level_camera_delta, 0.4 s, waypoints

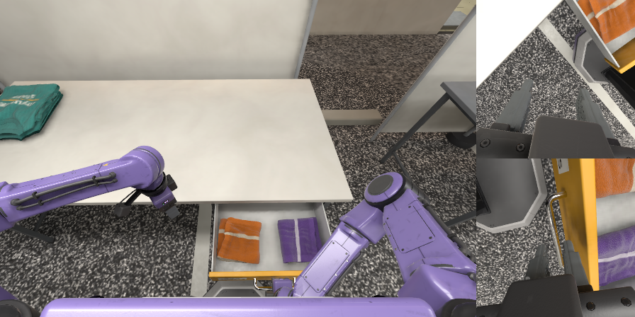R 122 779 38, 0 98 22, -1 -22 98, 23. L -208 583 246, 0 100 0, 63 0 -78, 60. Base. Head 0 54. Camera 1528, 0 81 58, 100 0 0

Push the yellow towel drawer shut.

R504541504517500500500 L500500500 B500500500 E500500
